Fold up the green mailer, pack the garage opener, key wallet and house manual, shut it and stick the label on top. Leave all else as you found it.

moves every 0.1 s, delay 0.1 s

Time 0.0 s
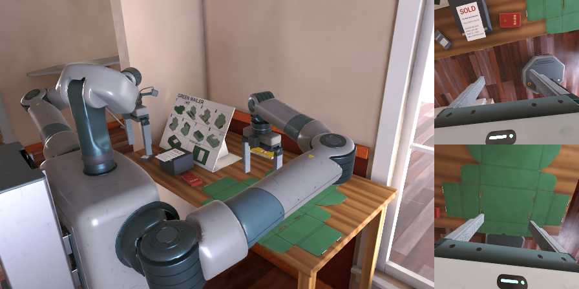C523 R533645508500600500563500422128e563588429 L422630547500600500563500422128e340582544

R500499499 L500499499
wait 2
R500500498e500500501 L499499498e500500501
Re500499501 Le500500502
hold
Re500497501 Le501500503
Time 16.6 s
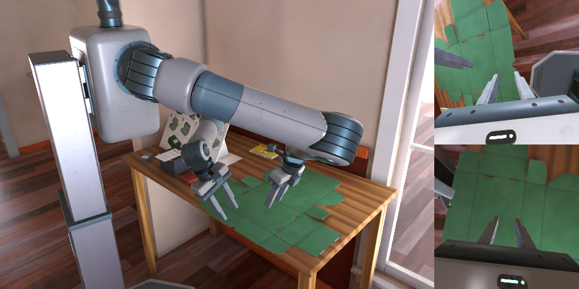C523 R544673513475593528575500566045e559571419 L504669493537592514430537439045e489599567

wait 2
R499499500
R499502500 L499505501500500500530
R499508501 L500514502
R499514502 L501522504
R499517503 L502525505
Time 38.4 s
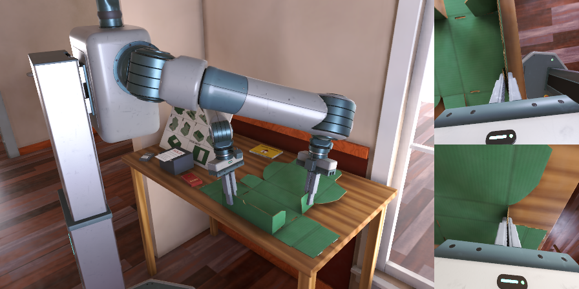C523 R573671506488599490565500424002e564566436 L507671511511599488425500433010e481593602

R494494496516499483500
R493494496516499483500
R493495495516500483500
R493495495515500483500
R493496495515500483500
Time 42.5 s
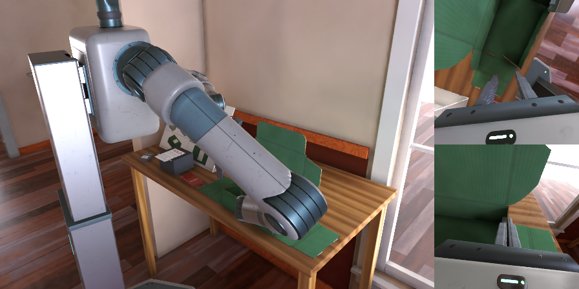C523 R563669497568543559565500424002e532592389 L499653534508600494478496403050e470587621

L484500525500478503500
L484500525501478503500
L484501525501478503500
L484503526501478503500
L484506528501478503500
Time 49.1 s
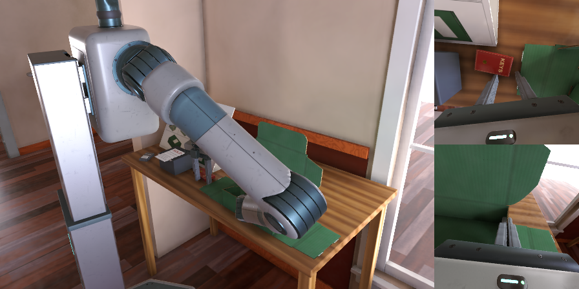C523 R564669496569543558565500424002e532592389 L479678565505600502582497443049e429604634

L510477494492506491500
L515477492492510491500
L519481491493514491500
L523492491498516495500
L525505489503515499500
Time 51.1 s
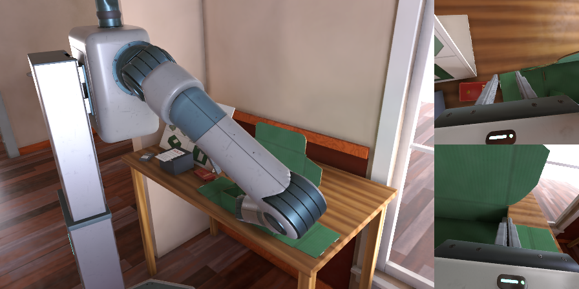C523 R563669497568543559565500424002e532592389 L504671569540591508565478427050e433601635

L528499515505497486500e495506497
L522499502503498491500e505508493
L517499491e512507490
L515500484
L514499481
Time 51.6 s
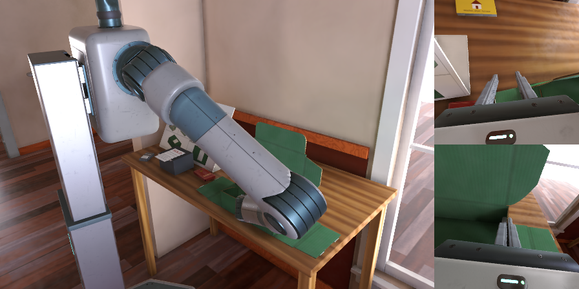C523 R563669497568543559565500424002e532592389 L515671570551585513564473428050e435604632

L509499486
hold
hold
hold
L497500490499501503500
L495501481499502506500
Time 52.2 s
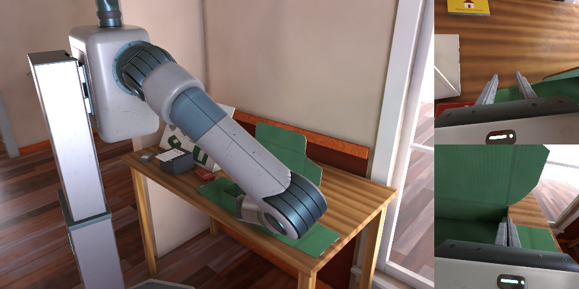C523 R563669497568543559565500424002e532592389 L517671566551585513564473428050e438606628

L492500473498502510500
L489499472497502512500e524500488
L490499471497502512500e526499487
L493499471497502512500
L496499471498502510500
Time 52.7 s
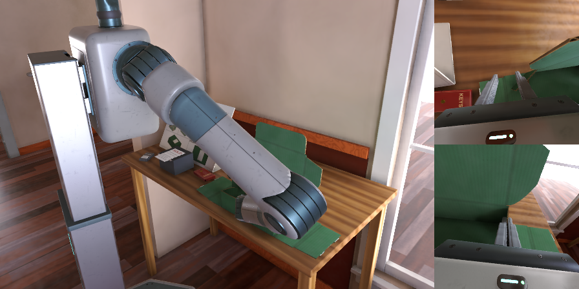C523 R563669497568543559565500424002e532592389 L513672555538592509565480427050e448607622

L499499471499501509500
L500499472500501507500
L503499473500501506500
L509499476500501505500
L516499481501500504500e526497479
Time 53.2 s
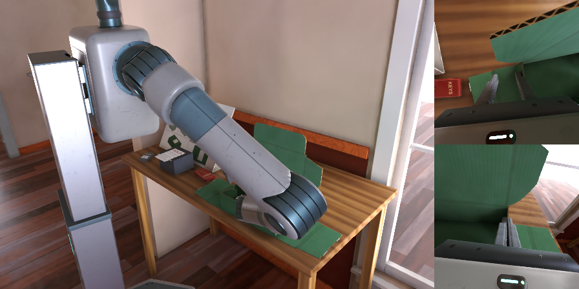C523 R563669497568543559565500424002e532592389 L513672542526596508566488426049e458609611

L522498489501500504500
L524498496500500504500
L523498503
L519499506
L511499506500501500500
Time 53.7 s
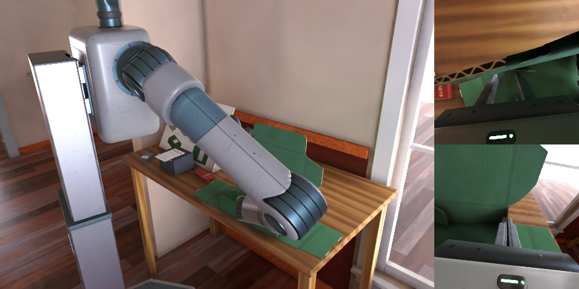C523 R563669496569543558565500424002e532592389 L523671538520598509566493426050e467606606

L506499504
hold
L498499501
L485499499500499500500
L470499498499499501500
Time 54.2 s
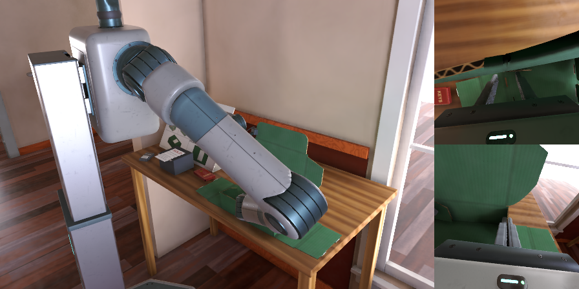C523 R563669497569543558565500424002e532592389 L525671539520598509566493425050e467606606

L460499504498500502500e481505514
L457499513498500504500e477501522
L457498522499499505500e474499526
L456498525499497505500e471499526
L455498526499495505500e467499527
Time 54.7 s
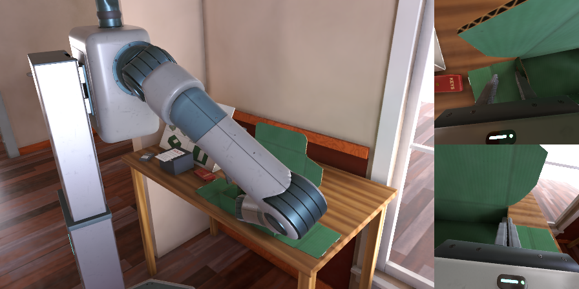C523 R563669497568543559565500424002e532592389 L508671544515599507567495426050e456607616

L454498526498494505500e465498527
L453498527498493505500e463498526
L453498527499493505500e462496526
L453498527499493505500e461495525
L455500526499494504500e461493523
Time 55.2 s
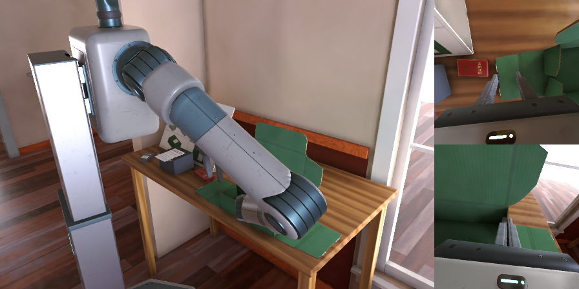C523 R563669497568543559565500424002e532592389 L488670557508600506574498433050e439606628

L462505522499495504500
L472510516499496503500
L484515509
L494517504
L500518501
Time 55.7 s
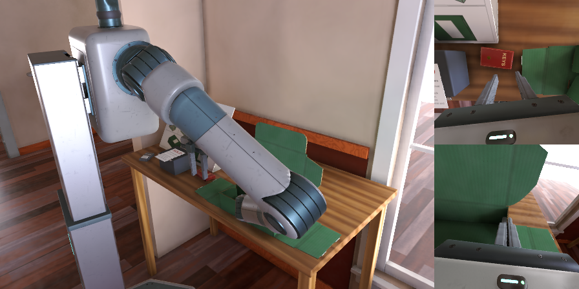C523 R563669497569543559565500424002e532592389 L475674565503600505578500438050e428605633

L502517500
L502511500
hold
hold
hold
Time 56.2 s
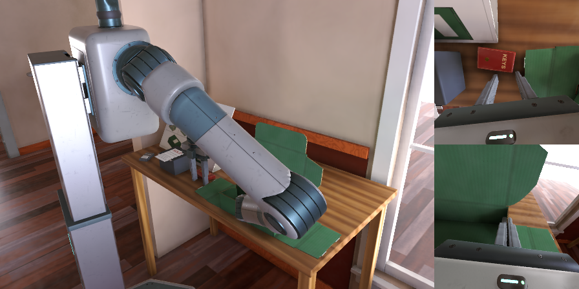C523 R563669497568543559565500424002e532592389 L476679565503600505578501438050e427607632

L500499496500501500500
L501499492500503500500
L503499490501508501500
L505499492501512501500
L504498495500510500500
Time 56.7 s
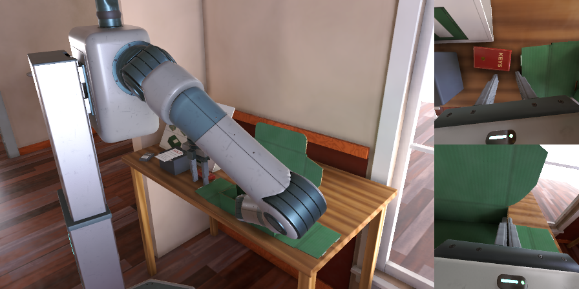C523 R563669497569543559565500424002e532592389 L477679562502600505573502432050e430607631

L503497497498505498500
L502493498497501497500
L503490498496500496500e496493507
L504487496496500496500
L505486495495500495500
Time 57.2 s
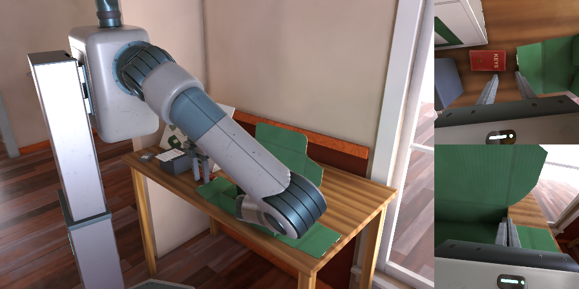C523 R563669497569543559565500424002e532592389 L478676561506600501570496429049e430605633

L506486494495500495500
L508486493495500494500
L509488491495500494500
L512490489495500494500
L514497487497500497500
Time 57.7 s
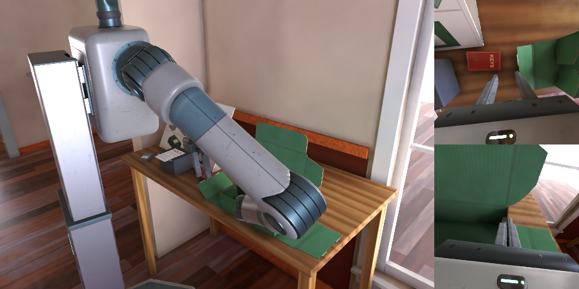C523 R563669496569543558565500424002e532592389 L481671558514599494569486429049e427604635

L516504485500501500500
L518514483503500503500
L518521483505500505500
L514517487505500505500
L508511491
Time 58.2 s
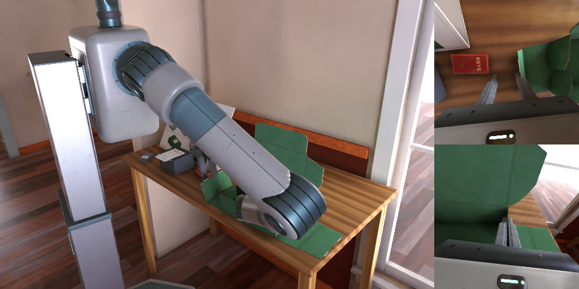C523 R563669497569542558565500424002e532592389 L488674552511599497570490429049e437608627

L504511496e514502491
L500511499e509502494
L498511500503500503500
hold
hold
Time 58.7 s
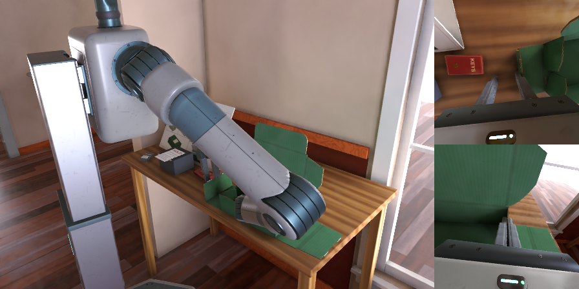C523 R563669496569542558565499424002e532592389 L490674550511599496570489429049e439608626

L497511502
L497509501502500502500
L498503499501499501500
L499497497499498499500
L501494496499498497500
L502492496499498495500
